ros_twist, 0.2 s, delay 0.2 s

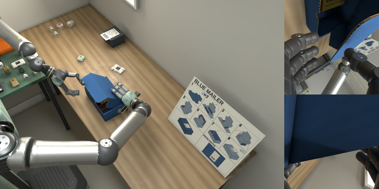R 661 -68 96, 4 94 -35, -37 34 87, 78, tips 0 -49 145, 23 47 146, 0 47 147, -23 47 147. L 474 40 176, 52 -62 -59, 79 9 61, 38, tips 0 29 145, 23 -27 146, 0 -27 147, -23 -27 147. Base. Camera 235 -805 1200, 37 47 -80, 79 -62 0

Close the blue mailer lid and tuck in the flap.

right_twist: {linear: {x: 0.000, y: -0.003, z: 0.000}, angular: {x: 0.00, y: 0.00, z: 0.00}}
right_gripper: {position: 0.078}
right_thumb: {thumb_x: 0.000, thumb_y: 0.000, thumb_z: 0.000}
right_index: {index_x: 0.000, index_y: 0.000, index_z: 0.000}
right_middle: {middle_x: 0.000, middle_y: 0.000, middle_z: 0.000}
right_ring: {ring_x: 0.000, ring_y: 0.000, ring_z: 0.000}
left_twist: {linear: {x: -0.001, y: -0.015, z: 0.002}, angular: {x: 0.07, y: -0.02, z: 0.00}}
left_gripper: {position: 0.045}
left_thumb: {thumb_x: 0.000, thumb_y: 0.000, thumb_z: 0.000}
left_index: {index_x: 0.000, index_y: 0.000, index_z: 0.000}
left_middle: {middle_x: 0.000, middle_y: 0.000, middle_z: 0.000}
left_ring: {ring_x: 0.000, ring_y: 0.000, ring_z: 0.000}
cmd_vel: {linear: {x: 0.000, y: 0.000}, angular: {z: 0.00}}
